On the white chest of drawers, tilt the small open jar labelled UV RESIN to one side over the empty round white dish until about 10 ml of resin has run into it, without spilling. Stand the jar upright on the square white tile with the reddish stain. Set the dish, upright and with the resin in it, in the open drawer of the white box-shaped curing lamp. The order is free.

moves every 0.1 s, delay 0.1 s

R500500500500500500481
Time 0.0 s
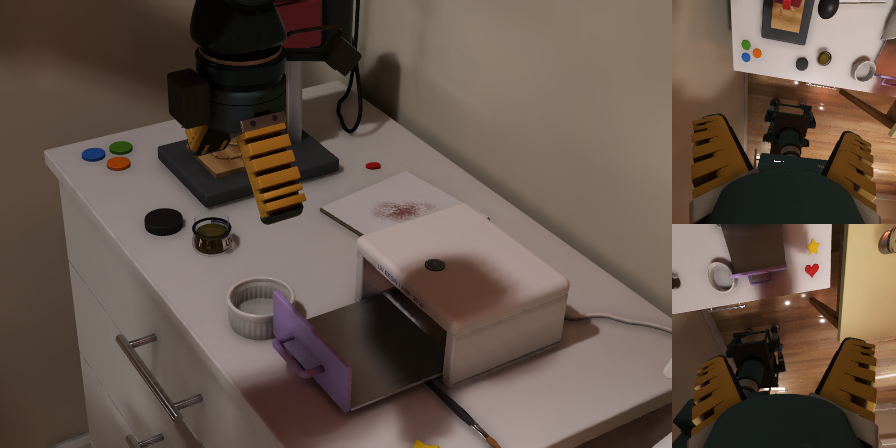C532 R485617448500600500552500414087e416535411 L435595549500600500552500414087e353535530

R499502504500501499500
R497505511501502497500
R495511521502503494500
R492516530503504491500
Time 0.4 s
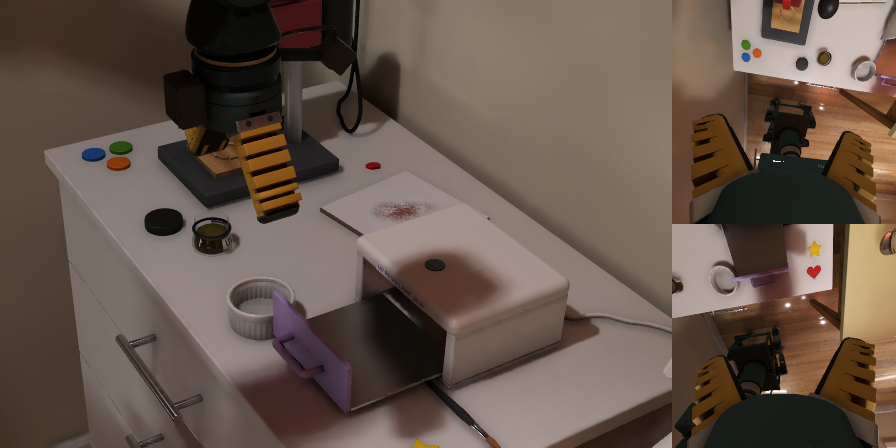C532 R484618451503600501550499413081e416535411 L435595549500600500552500414087e353535530

R490520538504505489500
R489522543505506488500
R489523545505506487500
R488523547505506487500
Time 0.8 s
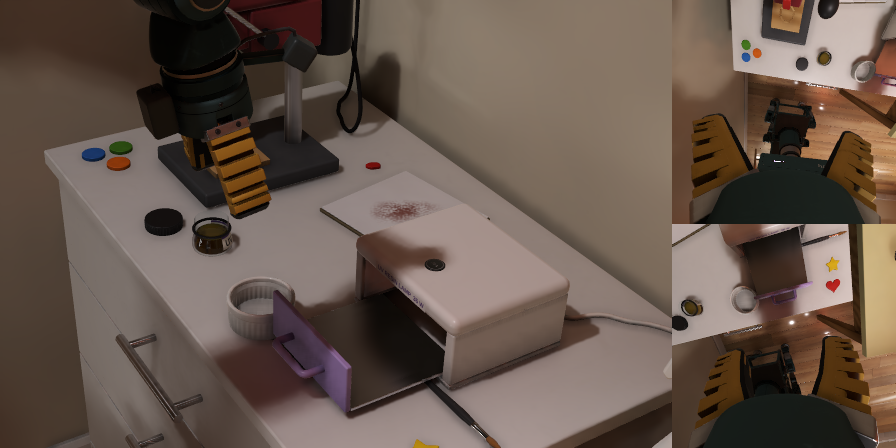C532 R480627467519598506543497410069e415534417 L435595549500600500552500414087e353535530

R488523546504506488500
R488524547504506488500
R488523546504506489500
R488523546504505490500
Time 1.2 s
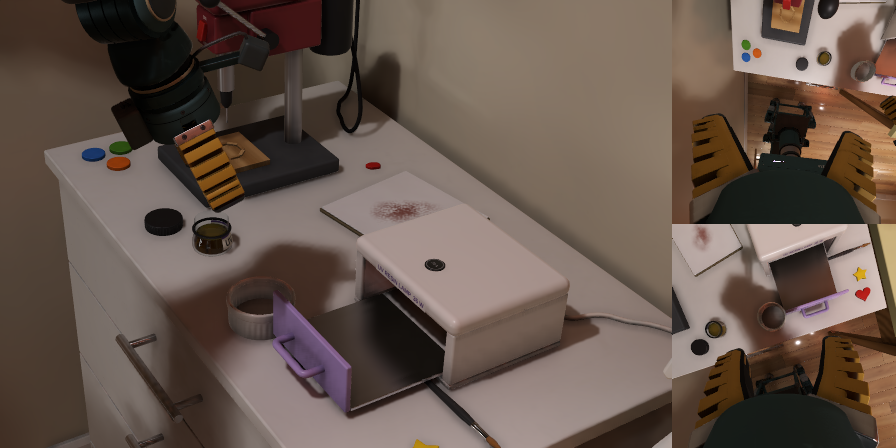C532 R473638488538592510534496406069e412536438 L435595549500600500552500414087e353535530

R488523546504505491500
R488524546504505491500
R488524546503504492500
R488523546502503493500
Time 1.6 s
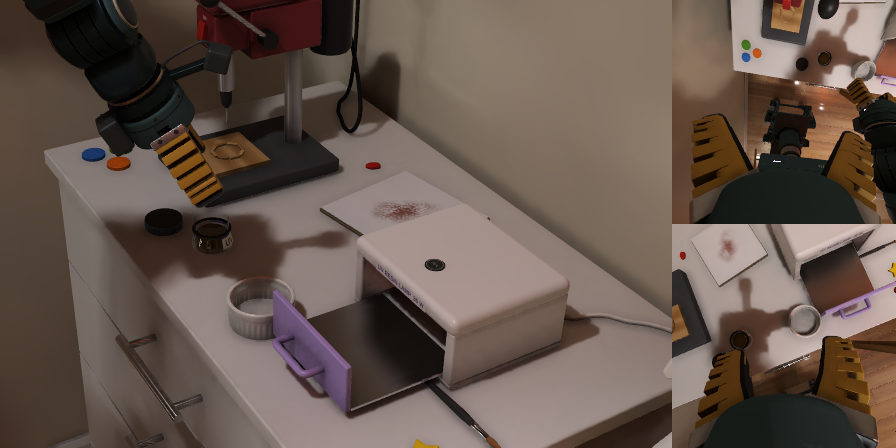C532 R468648507549586512527498404069e402542465 L435595549500600500552500414087e353535530

R489524545502503494500
R490527544502503494500
R494530538503503494500
R499532530503503493500
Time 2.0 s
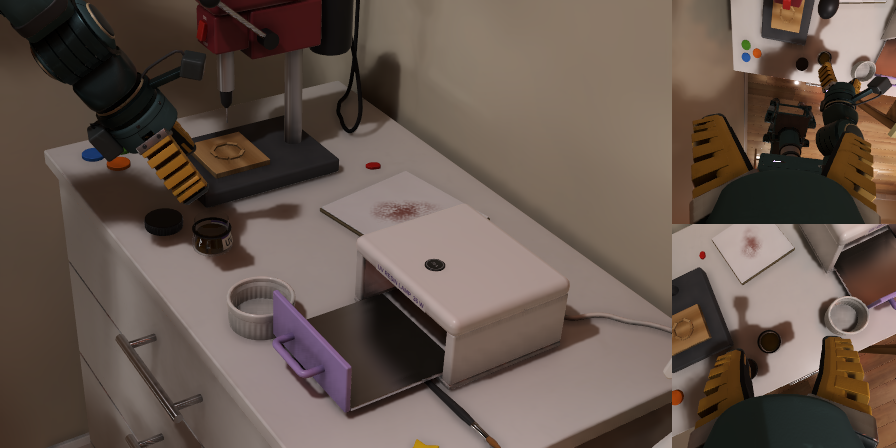C532 R463659526557581512523499403069e390557486 L435595549500600500552500414087e353535530

R503528517502503494500
R504522508502503495500
R504513502
hold
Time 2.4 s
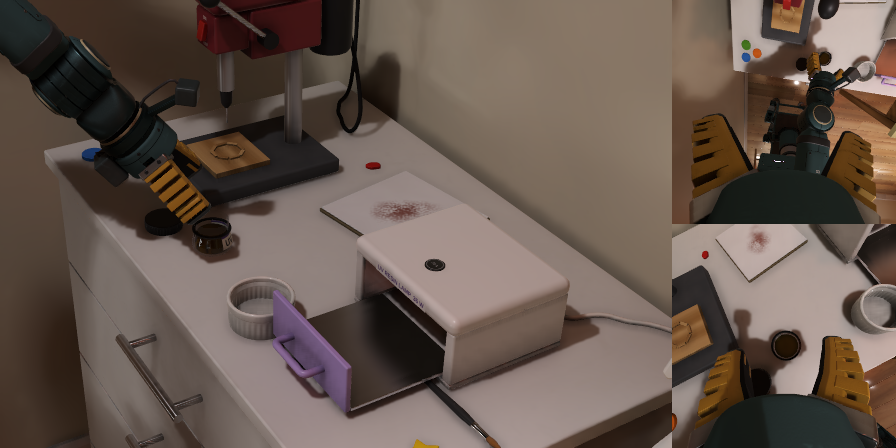C532 R465669530563577512519500402069e383570496 L435595549500600500552500414087e353535530

hold
R501501500
R503508500
R506516501
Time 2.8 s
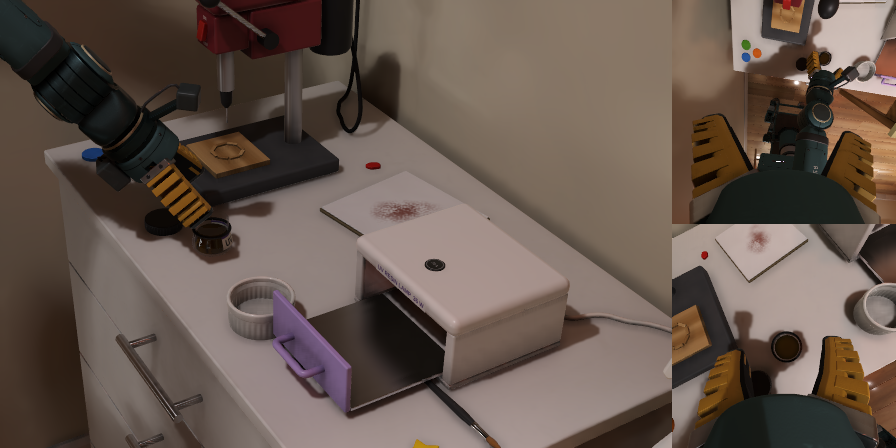C532 R465670531563577512519500402069e383571497 L435595549500600500552500414087e353535530

R508523501
R509526502
R509524501
R507519501
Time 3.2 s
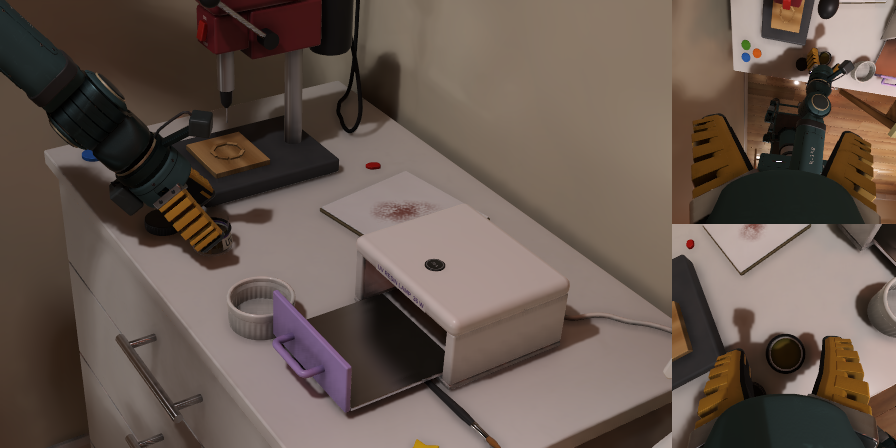C532 R469680531563577512519500402069e386581501 L435595549500600500552500414087e353535530

R504510500
hold
hold
R499499500500500499461
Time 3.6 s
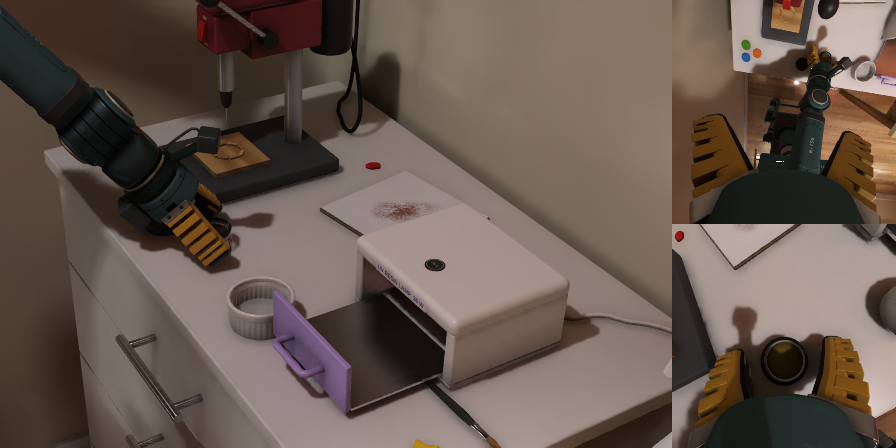C532 R470683531563577512519500402069e387583501 L435595549500600500552500414087e353535530

hold
R500500500500500500500
hold
hold
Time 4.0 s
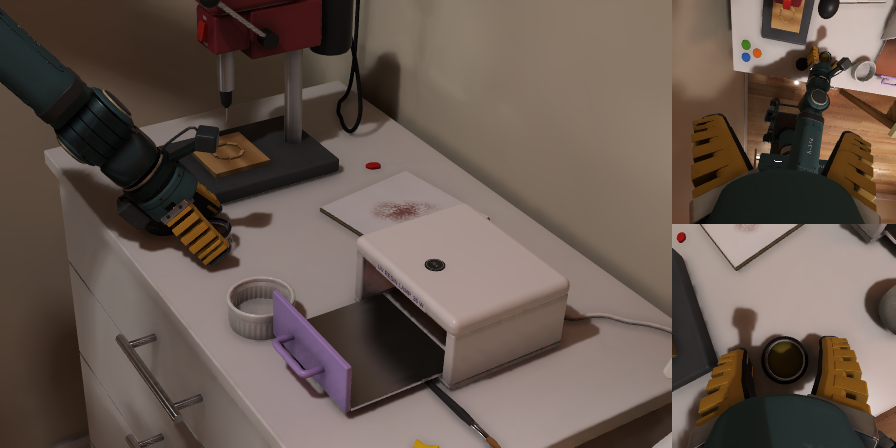C532 R470682531563577512519500402045e386584502 L435595549500600500552500414087e353535530

hold
hold
hold
R500494500500501501492
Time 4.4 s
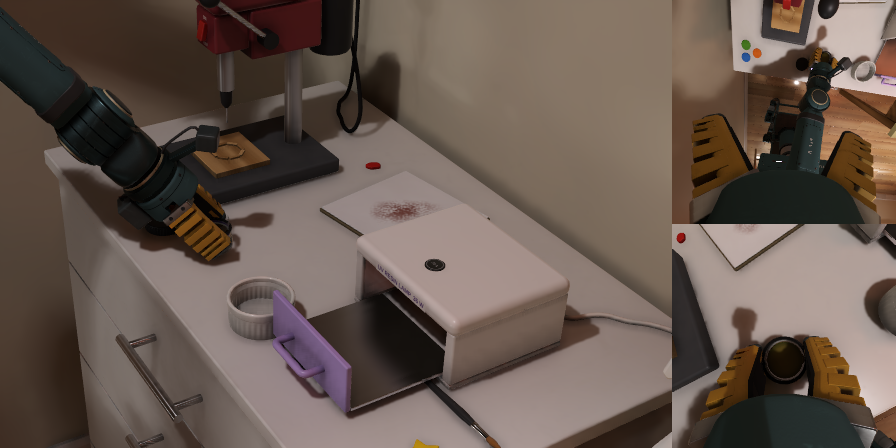C532 R470682531563577512519500402040e386583501 L435595549500600500552500414087e353535530

R500486500500502502500
R501476497501503503500
R502471492501506506500
R505476483501510509504e537462466
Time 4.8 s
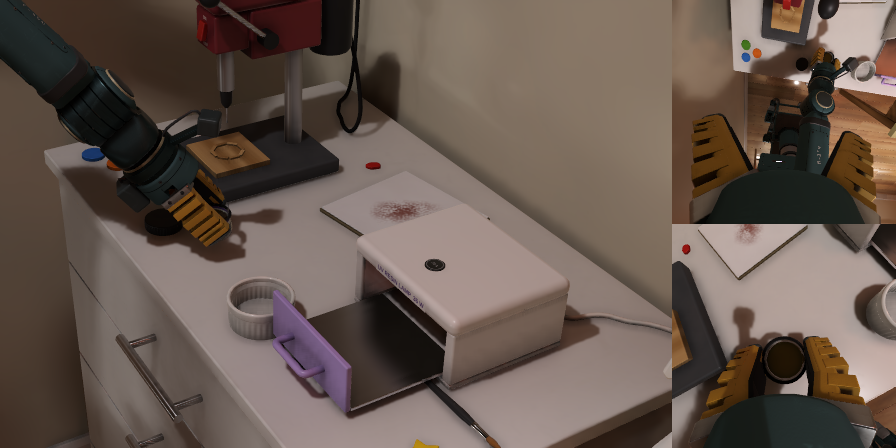C532 R470674530560579510514502401040e392573495 L435595549500600500552500414087e353535530

R508484475502512512500e543469462
R509492471503514513500e543478462
R508497471502514513500e541485463
R508499471502515513500
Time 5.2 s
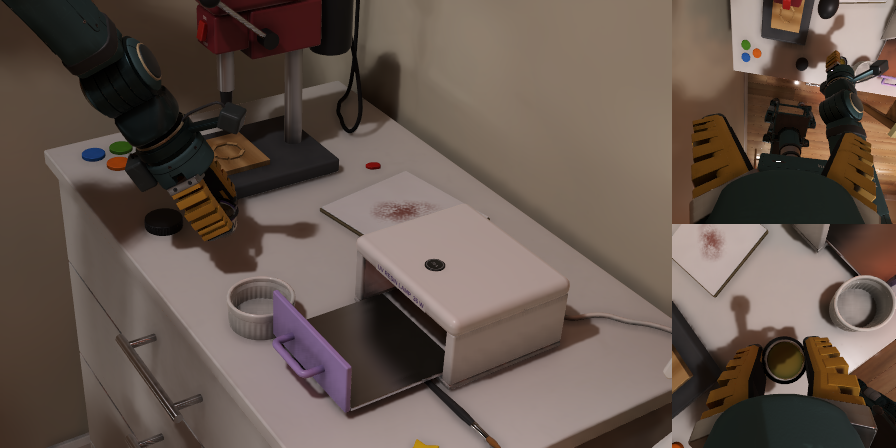C532 R473669519546589502494505400040e410562480 L435595549500600500552500414087e353534530

R507500473502514513500
R507501475503514514500
R507501475503515514500
R507501476502514513500
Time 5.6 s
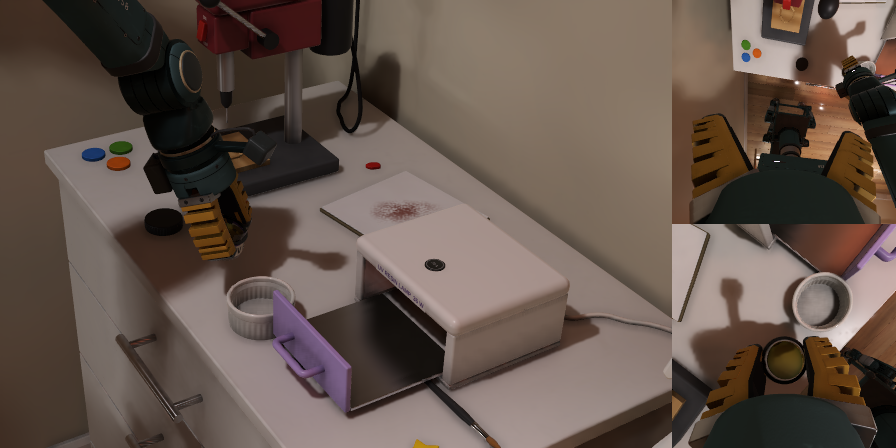C532 R477670508528596497472505404040e423561467 L435595549500600500552500414087e353534530

R506501478502513512500
R505502482502512511500
R504501484502510509500
R503501489501507507500
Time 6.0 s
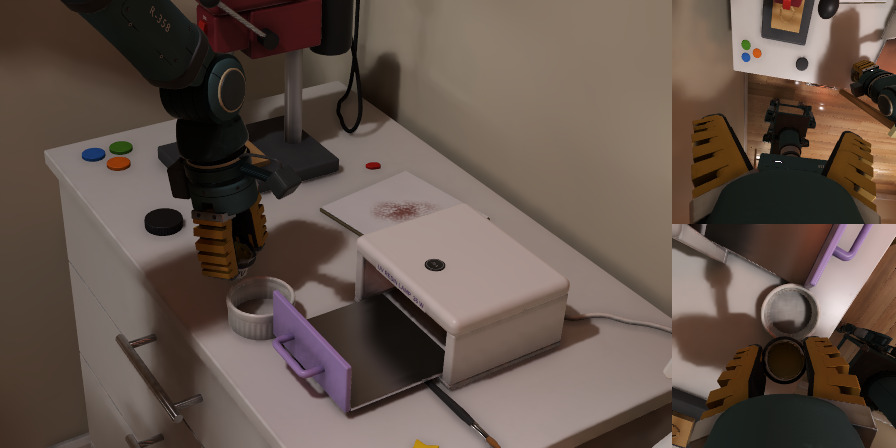C532 R479670500512599496456501410040e431563458 L435595549500600500552500414087e353534530

R502500493501505504500
R501500497
R500500498500501501500
hold
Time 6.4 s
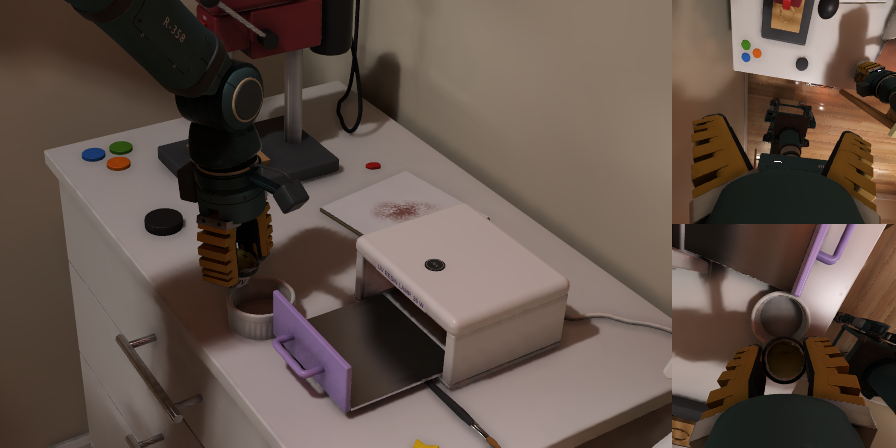C532 R480670498507600496451500413040e433563456 L435595549500600500552500414087e353534530

hold
hold
hold
hold
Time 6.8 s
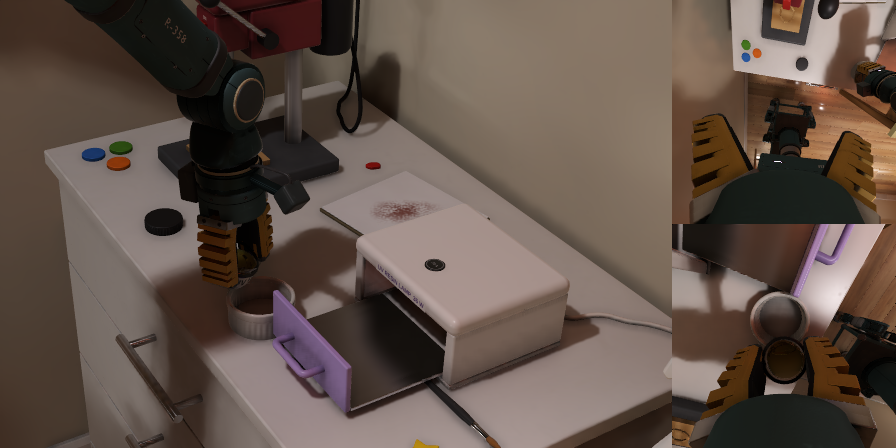C532 R480670498507600496451500413040e433563456 L435595549500600500552500414087e353534530

hold
hold
hold
hold
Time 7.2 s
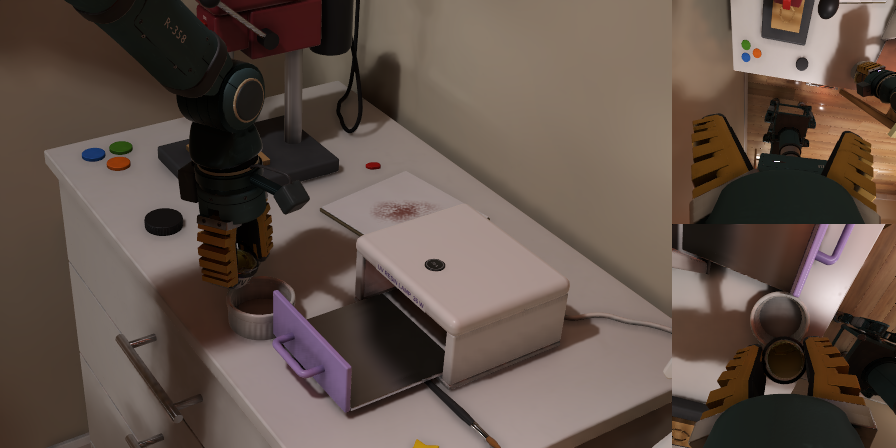C532 R480670498507600496451500413040e433563456 L435595549500600500552500414087e353534530

R500500500502500503500
R500500500504500507500
R501500500506500511500
R501500500508500514500
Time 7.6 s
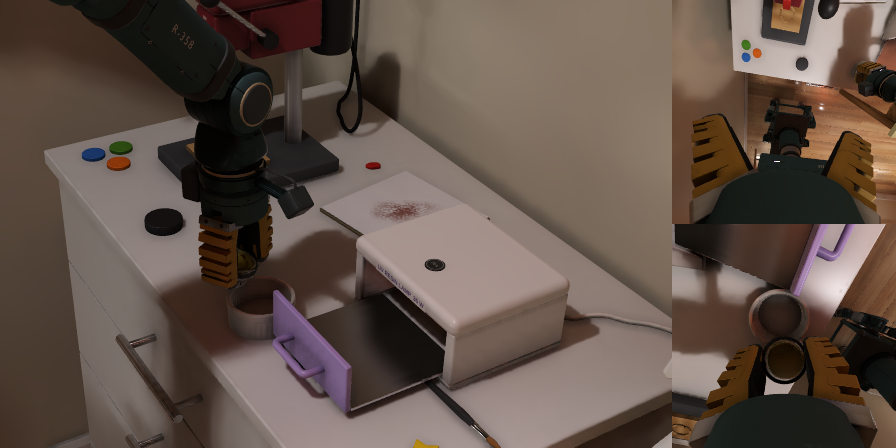C532 R480670498498600500451500413040e437565452 L435595549500600500552500414087e353534530

R500500500508500513500
R500500500507500511500
R500501500506500510500
R500501500506500509500
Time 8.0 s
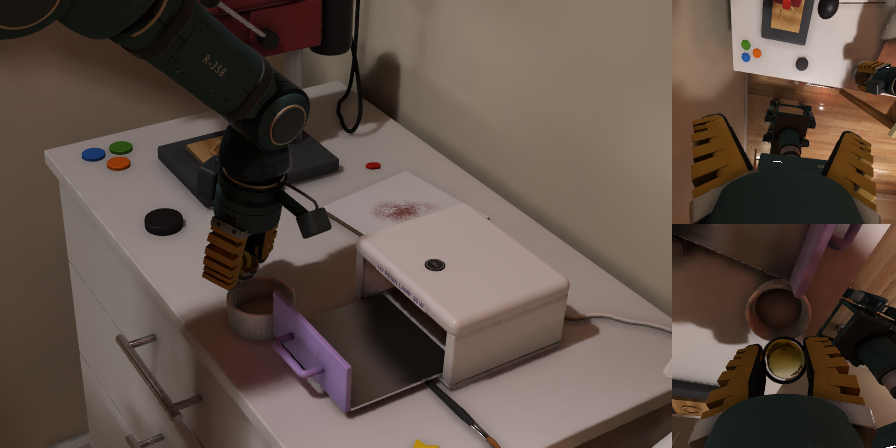C532 R480670498483598509451500413040e442569446 L435595549500600500552500414087e353534530

R500501500506500509500
R501501500505500509500
R500501499504500507500
R500500500503500505500
